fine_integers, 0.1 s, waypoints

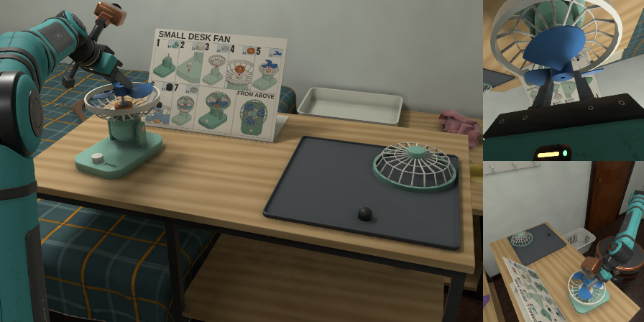R 838 427 987, 66 -8 -74, 12 99 0, 40. Base. Camera -206 -525 1506, 76 43 -49, 48 -88 -2
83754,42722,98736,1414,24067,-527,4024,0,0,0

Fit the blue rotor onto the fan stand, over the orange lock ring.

83831,42754,97928,1308,24061,-474,3025,-16,-13,1
